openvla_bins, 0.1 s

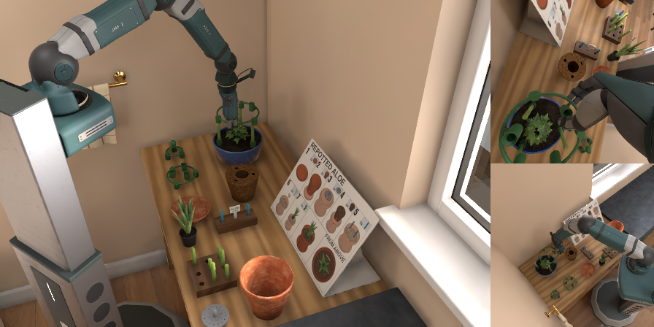R -37 -164 1749, 10 28 95, -8 96 -28, 40, tips 15 18 124, 21 74 125, 4 73 125. Base. Camera 1164, -3 -80 -60

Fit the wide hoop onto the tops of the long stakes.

127 117 138 129 129 128 67 128 128 128 128 128 128 128 128 128 128 128 128
